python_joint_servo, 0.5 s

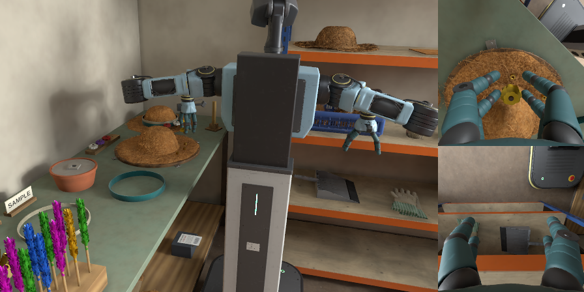R joints 114 117 -123 139 75 -91 -65, 271 -388 845, 0 0 -100, 0 100 0, 112, tips 19 -66 131, 19 66 131, -19 66 131, -19 -66 131. L joints 111 111 -119 137 79 -90 64, 281 381 852, -2 -1 -100, -81 -59 3, 34, tips 19 25 131, 19 -25 131, -19 -25 131, -19 26 131. Torso joints 637. Base. Camera -1184 -82 1386, 91 19 -37, 22 -98 3
right.servo_j([1.989, 2.035, -2.143, 2.421, 1.306, -1.584, -1.133])
right.gripper.move(0.112)
right.move_thumb(0.019, -0.066, 0.131)
right.move_index(0.019, 0.066, 0.131)
right.move_middle(-0.019, 0.066, 0.131)
right.move_ring(-0.019, -0.066, 0.131)
left.servo_j([1.937, 1.944, -2.085, 2.392, 1.379, -1.565, 1.116])
left.gripper.move(0.034)
left.move_thumb(0.019, 0.025, 0.131)
left.move_index(0.019, -0.025, 0.131)
left.move_middle(-0.019, -0.025, 0.131)
left.move_ring(-0.019, 0.026, 0.131)
torso.move(0.637)
base.move(0.000, 0.000, 0.000)

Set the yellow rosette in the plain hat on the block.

left.servo_j([1.914, 1.989, -2.080, 2.413, 1.359, -1.564, 1.102])
left.move_middle(-0.019, -0.024, 0.131)
left.move_ring(-0.019, 0.023, 0.131)
